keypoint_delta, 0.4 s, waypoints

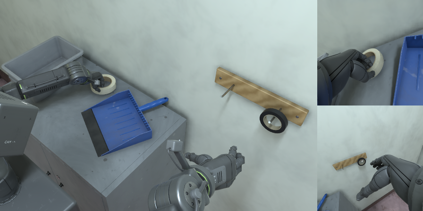R 113 567 394, -6 61 79, 99 -3 10, 81, tips 13 -10 103, 18 89 104, 3 90 105, -11 90 102, -24 88 86. L -251 949 992, 13 99 1, -26 4 -97, 11, tips 12 -33 102, 17 -58 106, 4 -55 108, -11 -59 105, -23 -53 91. Camera 986, 0 73 69, 100 0 0

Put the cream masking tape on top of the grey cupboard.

R500500500 L505511490495502527490500506t500480491i500513496m500508497r500507498l500500500
